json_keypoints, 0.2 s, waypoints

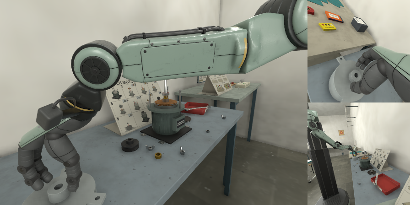R -293 663 114, 0 0 -100, -21 98 0, 56, tips 19 19 149, 31 93 150, 9 94 150, -13 48 80. Base. Camera -434 366 337, 88 42 -24, 42 -91 -4
{"arm": {"points": [-293.3, 663.8, 233.6, -285.4, 626.3, 113.7, -301.4, 700.2, 113.4], "thumb": [19.2, 19.1, 148.8], "index": [30.6, 93.3, 149.9], "middle": [8.6, 94.1, 149.6], "ring": [-13.4, 48.4, 79.9]}, "base": [0.0, 0.0, 0.000]}

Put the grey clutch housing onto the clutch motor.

{"arm": {"points": [-294.1, 663.6, 223.0, -286.4, 626.4, 103.1, -302.4, 700.3, 102.9], "thumb": [19.4, 19.0, 148.9], "index": [30.7, 93.4, 149.9], "middle": [8.2, 93.5, 149.7], "ring": [-13.4, 48.4, 80.3]}}
